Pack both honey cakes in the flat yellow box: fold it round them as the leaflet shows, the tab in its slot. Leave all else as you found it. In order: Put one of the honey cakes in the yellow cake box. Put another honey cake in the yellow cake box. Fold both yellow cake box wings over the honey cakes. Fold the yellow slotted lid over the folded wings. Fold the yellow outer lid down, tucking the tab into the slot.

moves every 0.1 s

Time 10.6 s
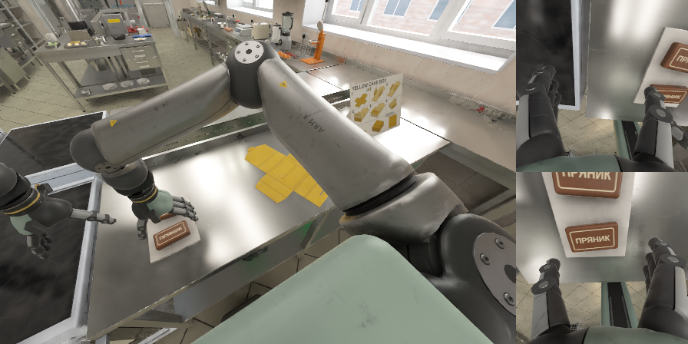C548 R431624311500600500586500551126t500425645i523574647m500574647r477574647e500526327 L375618301500600500586500551126t500576645i523426647m500426647r477426647e370521230

hold
hold
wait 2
R502499500
R503499500 L502498499
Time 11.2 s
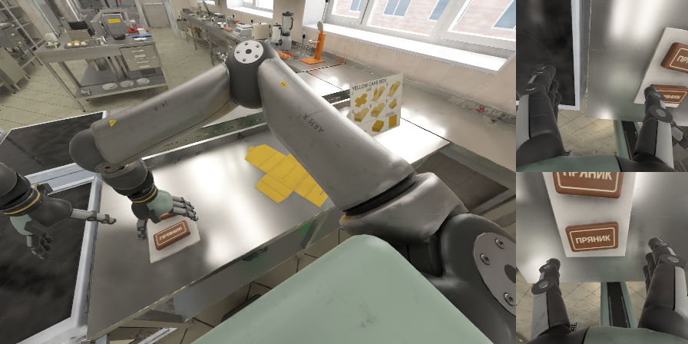C548 R431624311500600500585500552126t500425645i523574647m500574647r477574647e500526327 L375618301500600500586500551126t500576645i523426647m500426647r477426647e370522230

hold
L502498500
hold
hold
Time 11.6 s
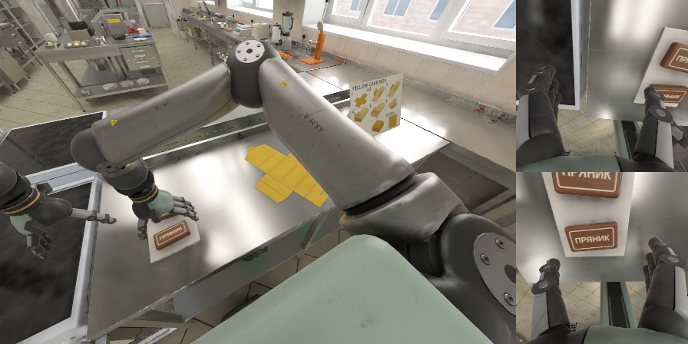C548 R432624311500600500585500552126t500425645i523574647m500574647r477574647e500526327 L375618301500600500586500551126t500576645i523426647m500426647r477426647e370521230

R498507499t500502500i500498500m500498500r500498500
R494517499t500503502i500498501m500498501r500498501
R492524499500499500500t500501500i500499500m500499500r500499500
R491527499t500503500i500497500m500497500r500497500
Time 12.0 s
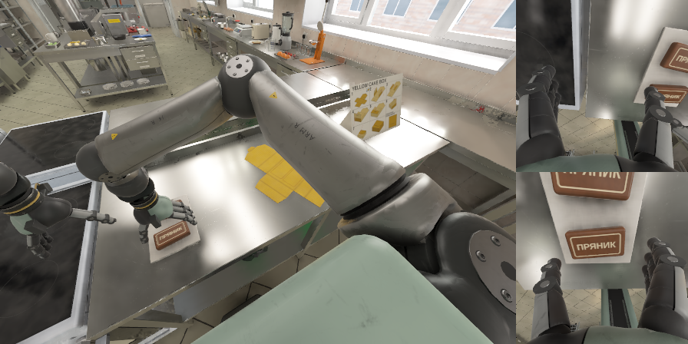C548 R429632311501600500585500553126t500427646i523572647m500572647r477572647e496531326 L375618301500600500586500551126t500576645i523426647m500426647r477426647e370521230

R494525499t500502500i500499500m500499500r500499500
R497520499t500499499
R500516499t500500499
R502514499t500503501i500498500m500498500r500498500
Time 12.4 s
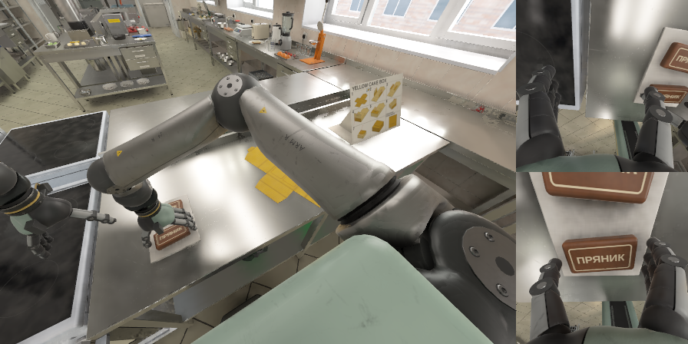C548 R427641311501600500585499553126t500428645i523571647m500571647r477571647e493537325 L375618301500600500586500551126t500576645i523426647m500426647r477426647e370521230

R501510499t500500499i500500499m500500499r500500499
R501507499t500501500i500501500m500501500r500501500
R501503500t500505502i500498501m500498501r500498501
Rt500501500i500499500m500499500r500499500
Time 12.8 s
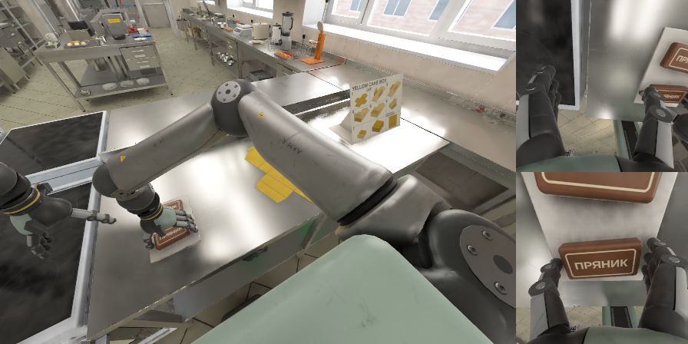C548 R427644311500600500585500553122t500430646i523570647m500570647r477570647e492539325 L375618301500600500586500551126t500576645i523426647m500426647r477426647e370521230

R502499500t500505502i500496501m500496501r500496501 L502499499
Rt500506501i500497500m500497500r500497500
Rt500509502i500496501m500496501r500496501
Rt500509502i500496501m500496501r500496501
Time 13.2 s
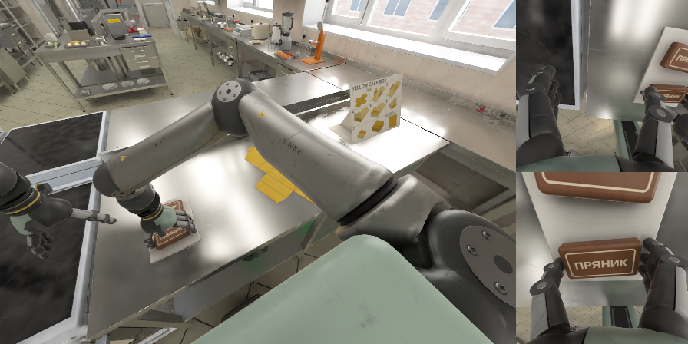C548 R427644311500600500585500553113t500435647i523566648m500566648r477566648e493539325 L375618301500600500586500551126t500576645i523426647m500426647r477426647e370521230

Rt500508502i500496501m500496501r500496501
Rt500507501
Ri500497500
Rt500506500m500498500r500497500
Rt500506500i500497500m500497500
Rt500507500i500497500m500496500r500496500
Ri500496500
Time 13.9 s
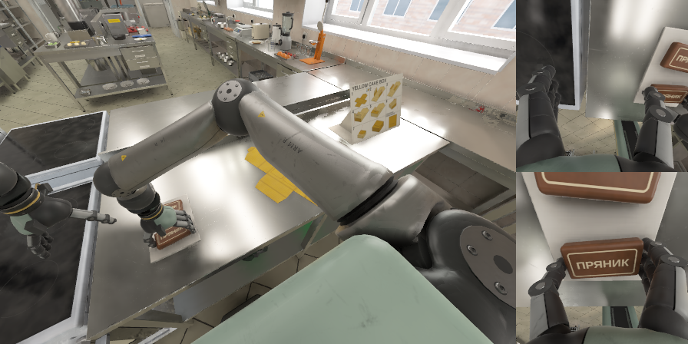C548 R427644311500600500585500553106t500439647i523562648m500562648r477562648e493539325 L375618301500600500586500551126t500576645i523426647m500426647r477426647e370521230

Rt500508501i500496500m500496500r500496500
Ri500495500m500496500r500496500
Rt500509501m500495500r500495500
R501496500
R501489500t500510500
